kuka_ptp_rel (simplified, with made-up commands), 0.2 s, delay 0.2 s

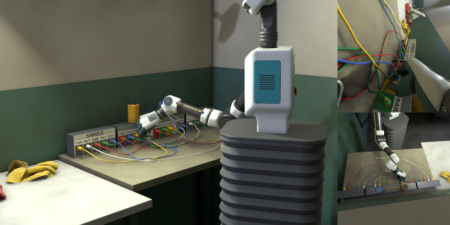R joints 28 21 79 41 -57 -82, 638 -356 873, 59 -33 -74, 50 87 1, 0, tips 17 39 123, 18 55 125, 6 44 64, -10 42 57, -22 41 52. Torso joints 360. Base. Camera -165 1759 1442, 29 -94 -20, -96 -30 -1

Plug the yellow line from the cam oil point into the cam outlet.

PTP_REL {A1 0.07, A2 0.00, A3 -0.08, A4 0.01, A5 -0.01, A6 -0.03}
SET_thumb({thumb_x 0.0, thumb_y 0.7, thumb_z -0.1})
SET_index({index_x 0.5, index_y -0.6, index_z -0.1})
SET_ring({ring_x -0.1, ring_y 1.1, ring_z -0.1})
